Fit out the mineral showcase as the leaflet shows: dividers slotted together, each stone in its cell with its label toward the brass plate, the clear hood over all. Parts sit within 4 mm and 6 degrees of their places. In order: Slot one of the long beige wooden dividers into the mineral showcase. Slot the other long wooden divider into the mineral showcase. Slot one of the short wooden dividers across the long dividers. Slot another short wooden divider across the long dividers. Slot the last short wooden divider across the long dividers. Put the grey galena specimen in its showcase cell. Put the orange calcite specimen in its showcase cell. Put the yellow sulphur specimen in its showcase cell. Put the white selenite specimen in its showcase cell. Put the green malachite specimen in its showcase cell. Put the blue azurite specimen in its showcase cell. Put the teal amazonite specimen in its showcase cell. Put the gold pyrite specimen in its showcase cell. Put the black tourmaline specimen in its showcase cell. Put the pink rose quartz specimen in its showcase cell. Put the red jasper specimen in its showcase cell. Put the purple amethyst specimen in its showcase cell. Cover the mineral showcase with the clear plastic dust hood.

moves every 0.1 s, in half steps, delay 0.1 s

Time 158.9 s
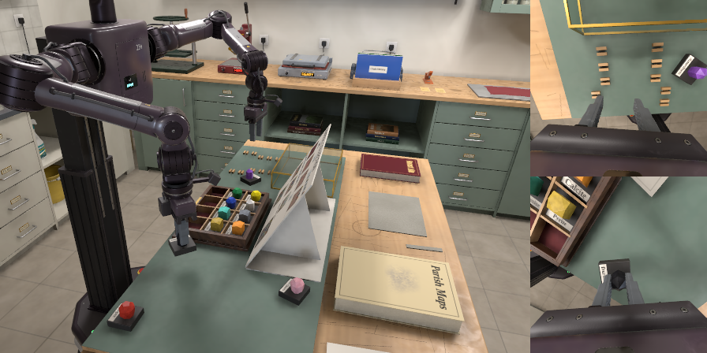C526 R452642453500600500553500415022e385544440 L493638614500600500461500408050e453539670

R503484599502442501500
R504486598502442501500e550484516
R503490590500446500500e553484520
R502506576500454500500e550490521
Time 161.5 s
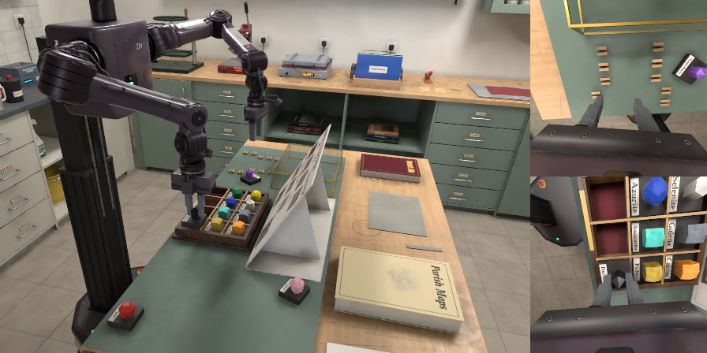C526 R454648488500600501597500476022e403543447 L493638614500600500461500408050e454539670

R497524501
R497516501e503518499
R497508501e499518497
R498502499
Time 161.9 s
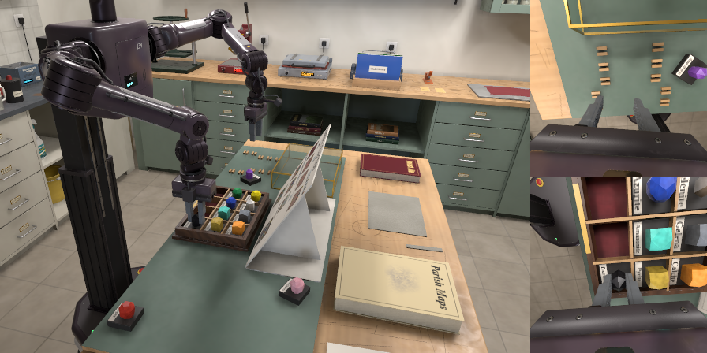C526 R454653488500600501597500476022e404546447 L493638614500600500461500408050e454539670

hold
hold
hold
R498502499500500500510
R498502499500500500505
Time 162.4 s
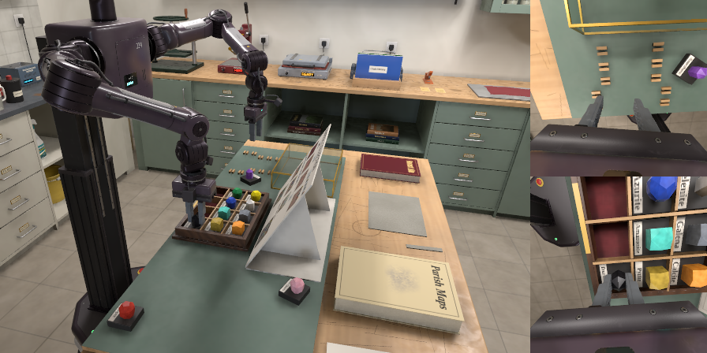C526 R454653488500600501597500476022e404547447 L493638614500600500461500408050e454538670

hold
hold
hold
R497498501
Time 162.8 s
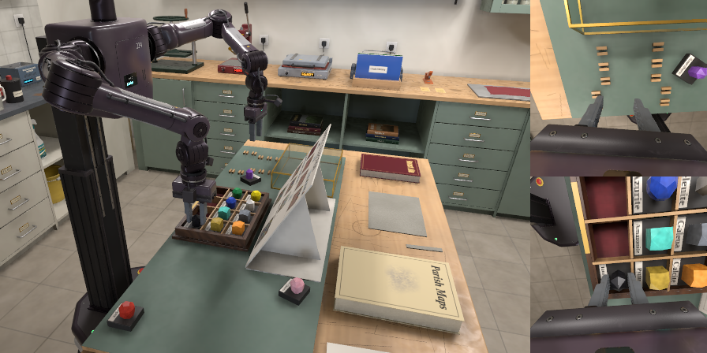C526 R454654488500600500597500476027e404547447 L493638614500600500461500408050e454538670

R496486503
R497468501
R496454498500514500523
R496446498501538503500
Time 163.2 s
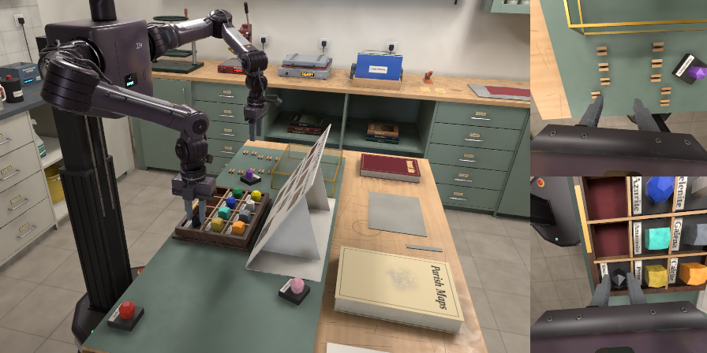C526 R454650488500600501597500476027e403546446 L493638614500600500461500408050e454538670

R498448492503558504500
R500456479503570504500
R499466468504576505500
R499476461504578505500e477496492
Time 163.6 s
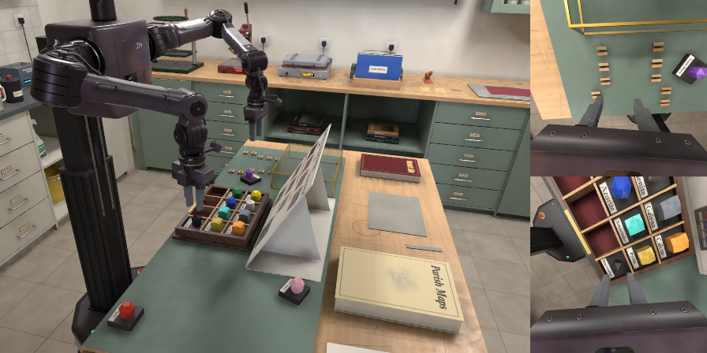C526 R454639485499600502580503440034e398544444 L493638614500600500461500408050e454538670

R499482456504576505500
R502486455504576502500
R502490455504576502500
R500492454505576503500
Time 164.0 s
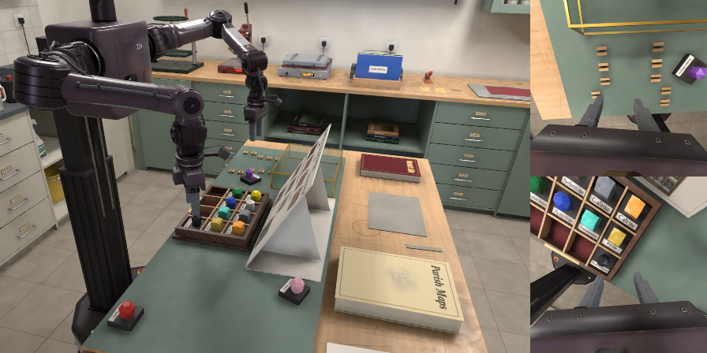C526 R455635476499600507531507405050e391545442 L493638614500600500461500408050e454539670

R502492455506576501500
R502492454505578498500e470504493
R502492455504576497500e472502494
R502492455504574497500e473506495
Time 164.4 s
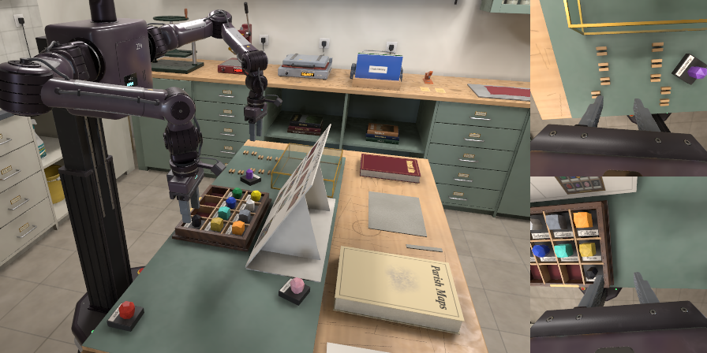C526 R455634465503599511472512405050e384546440 L493638614500600500461500408050e454539670

R501494460504566497500e479504497
R503494465504556497500
R503494474501542498500
R500496484501528498500
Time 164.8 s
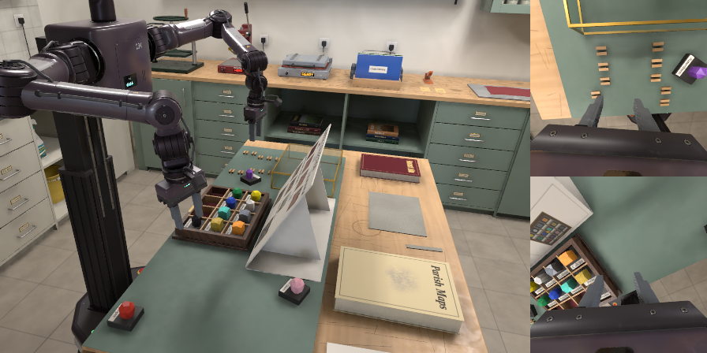C526 R456632456511599511429515431050e377547439 L493638614500600500461500408050e454539670

R498496492501516498500
hold
R499498502
hold
